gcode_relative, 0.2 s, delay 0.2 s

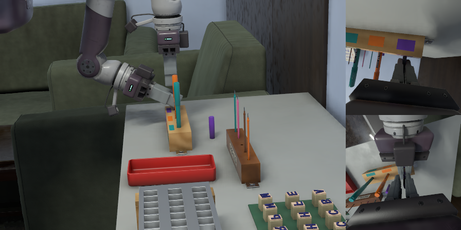R 452 22 122, 0 0 -100, 24 97 0, 16. L 460 23 68, 84 -34 -43, 38 93 0, 9. Base. Camera 165 -1286 466, 20 93 -31, 97 -23 -6

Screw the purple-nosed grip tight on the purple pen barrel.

T1 G91 G1 X6.9 Y1.1 Z-0.2 A0.0 B0.0 C0.0 S15.1
T2 G91 G1 X0.0 Y0.0 Z0.0 A0.0 B0.0 C0.0 S0.0
